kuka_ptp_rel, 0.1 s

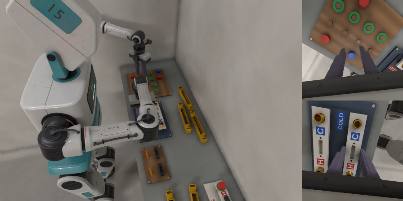R joints 80 -9 -99 84 -99 82 -2, 344 125 44, 0 0 -100, -99 -12 0, 39. L joints 72 88 -78 115 -94 84 -103, 355 429 108, 0 0 -100, 75 -66 0, 39. Torso joints 389. Base. Camera 325 -643 991, 6 68 -73, 99 -10 -2

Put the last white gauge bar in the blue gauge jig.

R: PTP_REL {A1 -0.08, A2 -0.02, A3 -0.09, A4 -0.06, A5 -0.06, A6 -0.07, A7 -0.03}
R: GRIP(29.1)
